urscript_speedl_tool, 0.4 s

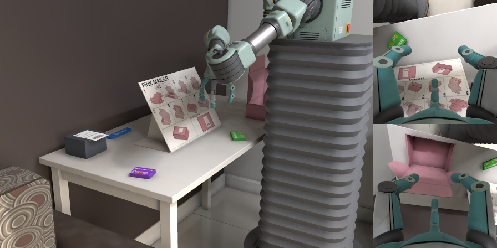R 392 279 2097, 0 100 0, -78 0 -62, 73, tips 0 -44 147, 39 22 147, -39 22 146. L 110 411 1612, 0 100 0, -21 0 -98, 103, tips 0 60 147, 52 -30 146, -51 -30 146. Base. Camera 1373, 0 30 95, 100 0 0

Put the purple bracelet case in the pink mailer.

speedl(in_tool([-0.004, 0.008, 0.001, 0.00, 0.00, 0.00]), a=5) # right
rq_move(124) # right
set_thumb([0.000, 0.000, 0.000]) # right
set_index([0.000, 0.000, 0.000]) # right
set_middle([0.000, 0.000, 0.000]) # right
speedl(in_tool([-0.007, 0.003, 0.003, 0.00, 0.00, 0.00]), a=5) # left
rq_move(69) # left
set_thumb([0.000, 0.000, 0.000]) # left
set_index([0.000, 0.000, 0.000]) # left
set_middle([0.000, 0.000, 0.000]) # left
set_base([0.000, 0.000, 0.000])
